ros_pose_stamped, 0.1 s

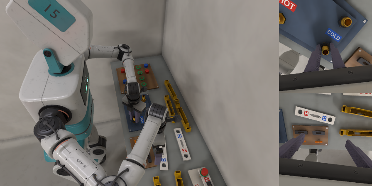R 426 -217 167, 0 0 -100, 0 -100 0, 128. L 353 52 27, 0 0 -100, 75 -66 0, 27. Base. Camera 325 -643 991, 6 68 -73, 99 -10 -2
right_pose: {position: {x: 0.4263, y: -0.2171, z: 0.1670}, orientation: {x: -1.000, y: 0.001, z: 0.000, w: 0.001}}
right_gripper: {position: 0.1280}
left_pose: {position: {x: 0.3532, y: 0.0519, z: 0.0266}, orientation: {x: 0.911, y: 0.412, z: -0.001, w: 0.002}}
left_gripper: {position: 0.0273}
base: {forward: 0.0000, left: 0.0000, turn_left: 0.000}

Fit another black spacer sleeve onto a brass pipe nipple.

right_pose: {position: {x: 0.4264, y: -0.2171, z: 0.1669}, orientation: {x: -1.000, y: 0.001, z: 0.000, w: 0.001}}
left_gripper: {position: 0.0393}
